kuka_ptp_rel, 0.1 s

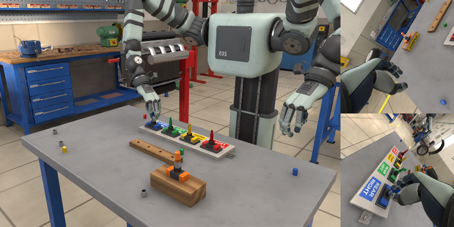R joints 131 26 6 120 -16 -11 -90, 409 -145 61, 0 0 -100, 22 97 0, 6, tips 13 31 104, 20 49 105, 5 50 105, -8 34 52. L joints 146 9 -44 124 -46 2 -44, 433 348 153, -1 0 -100, -97 26 1, 22, tips 12 -22 105, 20 -56 105, 5 -56 105, -9 -34 55. Torso joints 768. Base. Camera 1074 538 411, -70 -63 -34, -67 74 0

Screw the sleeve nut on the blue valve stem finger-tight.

R: PTP_REL {A1 0.01, A2 0.43, A3 0.19, A4 1.61, A5 0.62, A6 4.25, A7 3.17}
R: GRIP(0.0)
R: SET_thumb({thumb_x -0.7, thumb_y 2.1, thumb_z -0.8})
L: PTP_REL {A1 -0.04, A2 -0.01, A3 0.04, A4 -0.07, A5 0.02, A6 -0.01, A7 0.07}
L: GRIP(21.4)
